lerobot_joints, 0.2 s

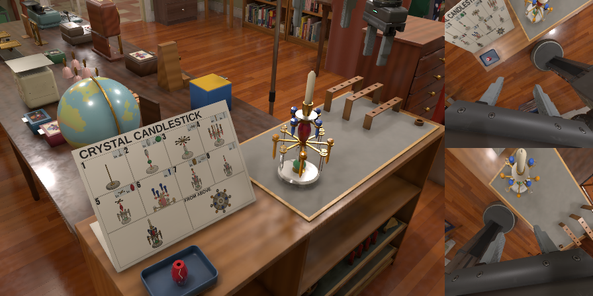R joints 126 11 -104 116 -68 28 147, 424 -68 399, 0 0 -100, 75 -66 0, 60. L joints 161 35 -129 113 -80 53 98, 399 303 570, 0 0 -100, -82 -58 0, 62. Torso joints 838. Camera 132 850 728, 54 -63 -56, -76 -65 -1
{"right_j1.pos": 125.8, "right_j2.pos": 11.1, "right_j3.pos": -104.2, "right_j4.pos": 115.7, "right_j5.pos": -68.0, "right_j6.pos": 28.5, "right_j7.pos": 146.9, "right_grip.pos": 55, "left_j1.pos": 160.9, "left_j2.pos": 34.6, "left_j3.pos": -128.7, "left_j4.pos": 112.8, "left_j5.pos": -79.8, "left_j6.pos": 53.3, "left_j7.pos": 98.1, "left_grip.pos": 57, "t1.pos": 837.8}

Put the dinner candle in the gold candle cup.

{"done": true}
